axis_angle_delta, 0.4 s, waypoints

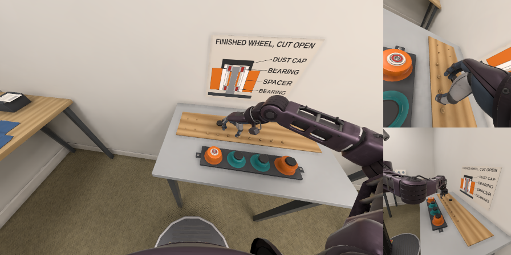R 483 -167 936, 0 0 -100, 70 71 0, 47, tips 13 10 104, 20 69 106, 5 70 105, -8 34 56, -18 33 50. Base. Camera 129 -2 1361, 66 1 -75, 1 -100 0

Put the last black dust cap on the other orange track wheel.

position: 9.1 1.7 -1.4; rotation: -0.24 -0.95 -0.22 0.5; gripper: 4.7; thumb: 0.0 0.0 0.0; index: 0.0 0.0 0.0; middle: 0.0 0.0 0.0; ring: 0.0 0.0 0.0; little: 0.0 0.0 0.0
base: 0.0 0.0 0.0
